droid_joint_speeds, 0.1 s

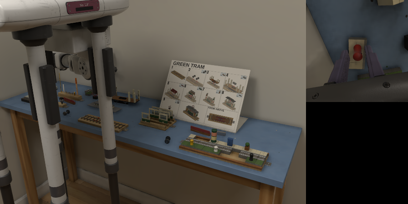R joints -75 84 94 79 -86 -85 86, 722 346 43, -1 0 -100, -100 1 1, 29. Torso joints 678. Base. Camera -696 -858 655, 79 49 -36, 52 -86 -2

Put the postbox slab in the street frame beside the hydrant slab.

[0.01, 0.00, 0.00, -0.01, 0.00, 0.00, 0.00, 0.73, -0.001, 0.000, 0.000, 0.00]
